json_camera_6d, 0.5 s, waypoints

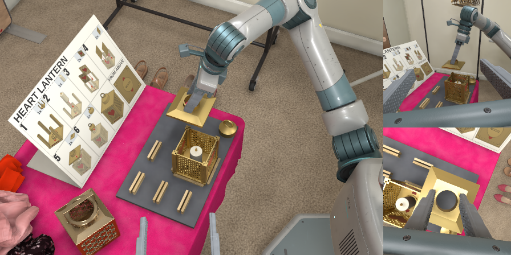R -3 -76 1219, -33 49 81, 16 -82 55, 46. L -27 192 876, -2 -79 62, 100 -7 -7, 128. Base. Camera 1150, 1 -56 -83
{"right": {"position": [-0.003, -0.076, 1.219], "rotation": [-0.932, -0.308, -0.193, 0.156, -0.818, 0.553], "gripper": 0.046}, "left": {"position": [-0.027, 0.192, 0.876], "rotation": [-0.097, -0.611, -0.785, 0.995, -0.074, -0.066], "gripper": 0.128}, "base": [0.000, 0.000, 0.000]}

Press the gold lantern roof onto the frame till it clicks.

{"right": {"position": [0.009, 0.014, 1.162], "rotation": [-0.931, -0.314, -0.187, 0.164, -0.816, 0.554], "gripper": 0.036}, "left": {"position": [-0.027, 0.193, 0.876], "rotation": [-0.096, -0.612, -0.785, 0.995, -0.073, -0.065], "gripper": 0.128}, "base": [0.000, 0.000, 0.000]}
